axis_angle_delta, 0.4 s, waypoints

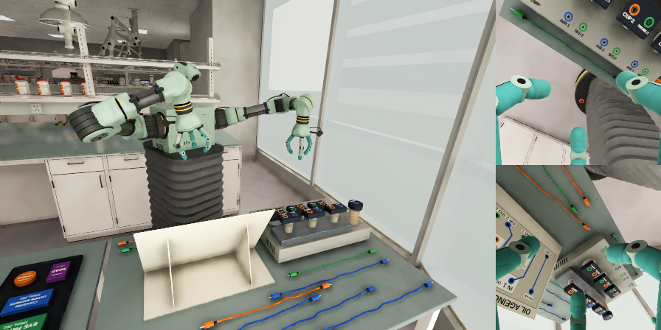R 372 -173 404, 1 26 -97, 0 97 26, 70, tips 0 -51 147, 34 19 141, -34 19 141. L 519 320 330, -1 0 -100, 63 -78 -1, 69, tips 0 50 147, 33 -19 141, -33 -19 141. Base. Camera 1111 -677 658, -64 69 -33, 72 69 4

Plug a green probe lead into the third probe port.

right position: 0.0 0.0 0.0; rotation: -0.03 0.97 0.24 0.3; gripper: 4.5; thumb: 0.0 1.9 -1.3; index: -1.0 -0.5 -0.8; middle: 1.0 -0.5 -0.8
left position: -0.5 -0.4 -2.5; rotation: 0.00 0.00 1.00 21.4; gripper: 3.6; thumb: 0.0 -1.9 -1.3; index: -1.5 0.9 -0.8; middle: 1.5 0.9 -0.8
base: 0.0 0.0 0.0
